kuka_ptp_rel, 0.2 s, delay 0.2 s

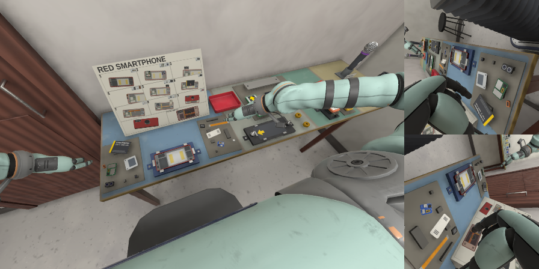R joints 41 98 -62 131 85 -22 -41, 383 -283 137, 50 -10 -86, 11 99 -5, 53, tips 13 -7 104, 13 82 106, 5 36 62. L joints 45 95 -61 126 110 -39 -68, 387 291 135, 50 9 -86, 17 96 20, 52, tips 13 7 104, 13 -80 104, 5 -37 63. Torso joints 310. Base. Head -20 54. Camera 90 -25 586, 49 -20 -85, -34 -94 2

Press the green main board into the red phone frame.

R: PTP_REL {A1 -11.75, A2 -4.39, A3 10.73, A4 1.19, A5 -14.92, A6 -5.45, A7 24.84}
R: GRIP(27.0)
R: SET_thumb({thumb_x 0.2, thumb_y 6.6, thumb_z -4.9})
R: SET_index({index_x 1.2, index_y -8.2, index_z -3.4})
L: PTP_REL {A1 3.47, A2 -5.21, A3 -1.76, A4 -3.80, A5 3.92, A6 -11.17, A7 -1.80}
L: GRIP(32.4)
L: SET_thumb({thumb_x 0.1, thumb_y -3.6, thumb_z 2.1})
L: SET_index({index_x 0.1, index_y 2.9, index_z -0.7})
